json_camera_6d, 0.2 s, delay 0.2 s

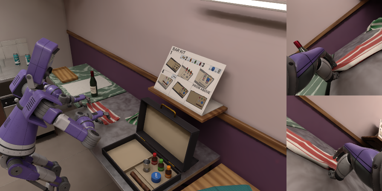R -296 188 1838, 43 59 68, 69 -71 17, 44, tips 16 22 123, 21 82 125, 4 81 125, -13 82 121. L -471 78 2047, 43 59 68, -69 71 -18, 21, tips 15 -31 123, 21 -67 126, 4 -67 125, -12 -66 122. Base. Camera 1077, 0 -88 -48
{"right": {"position": [-0.296, 0.188, 1.838], "rotation": [-0.586, -0.394, 0.708, 0.686, -0.706, 0.175], "gripper": 0.044, "thumb": [0.016, 0.022, 0.123], "index": [0.021, 0.082, 0.125], "middle": [0.004, 0.081, 0.125], "ring": [-0.013, 0.082, 0.121]}, "left": {"position": [-0.471, 0.078, 2.047], "rotation": [0.588, 0.392, -0.707, -0.685, 0.706, -0.178], "gripper": 0.021, "thumb": [0.015, -0.031, 0.123], "index": [0.021, -0.067, 0.126], "middle": [0.004, -0.067, 0.125], "ring": [-0.012, -0.066, 0.122]}, "base": [0.000, 0.000, 0.000]}

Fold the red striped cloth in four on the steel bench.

{"right": {"position": [-0.299, 0.190, 1.836], "rotation": [-0.587, -0.392, 0.709, 0.688, -0.703, 0.181], "gripper": 0.071, "thumb": [0.015, -0.005, 0.122], "index": [0.021, 0.083, 0.125], "middle": [0.004, 0.082, 0.125], "ring": [-0.012, 0.083, 0.121]}, "left": {"position": [-0.472, 0.076, 2.045], "rotation": [0.588, 0.393, -0.707, -0.686, 0.705, -0.179], "gripper": 0.029, "thumb": [0.014, -0.022, 0.125], "index": [0.021, -0.066, 0.125], "middle": [0.004, -0.066, 0.125], "ring": [-0.012, -0.067, 0.122]}, "base": [0.000, 0.000, 0.000]}
